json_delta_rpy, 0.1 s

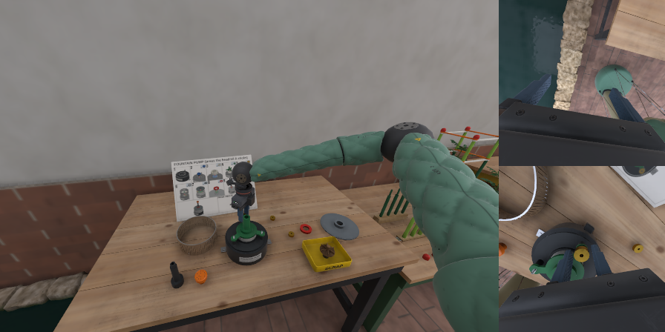R 727 -120 115, 0 1 -100, 74 -67 0, 36. L 387 578 342, 0 0 -100, 0 -100 0, 110. Base. Camera 149 -16 641, 88 -19 -44, -21 -98 0

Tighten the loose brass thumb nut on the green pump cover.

{"right": {"rotation": {"roll": 0.1, "pitch": 0.1, "yaw": 11.9}}}
